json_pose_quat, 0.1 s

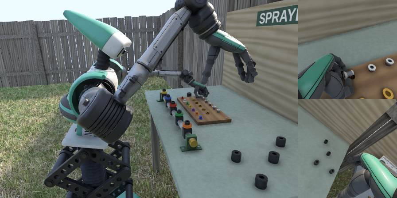R 453 -398 356, 1 0 -100, 100 0 1, 96, tips 15 -12 123, 21 106 124, 4 106 125, -13 107 122, -28 104 102. L 695 402 26, 2 -47 -88, -100 -3 -1, 6, tips 18 -31 106, 18 -60 107, 6 -44 66, -10 -41 59, -21 -41 54. Base. Camera 190 -925 485, 9 95 -31, 99 -11 -5
{"right": {"position": [0.453, -0.398, 0.356], "rotation": [0.003, 0.707, 0.708, 0.001], "gripper": 0.096, "thumb": [0.015, -0.012, 0.123], "index": [0.021, 0.106, 0.124], "middle": [0.004, 0.106, 0.125], "ring": [-0.013, 0.107, 0.122], "little": [-0.028, 0.104, 0.102]}, "left": {"position": [0.695, 0.402, 0.026], "rotation": [0.167, 0.695, -0.677, 0.177], "gripper": 0.006, "thumb": [0.018, -0.031, 0.106], "index": [0.018, -0.060, 0.107], "middle": [0.006, -0.044, 0.066], "ring": [-0.010, -0.041, 0.059], "little": [-0.021, -0.041, 0.054]}, "base": [0.000, 0.000, 0.000]}

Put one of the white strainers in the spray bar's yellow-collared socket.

{"right": {"position": [0.452, -0.398, 0.356]}, "left": {"position": [0.690, 0.403, 0.041], "rotation": [0.136, 0.669, -0.713, 0.163], "gripper": 0.004, "thumb": [0.017, -0.031, 0.105], "index": [0.018, -0.057, 0.106]}}
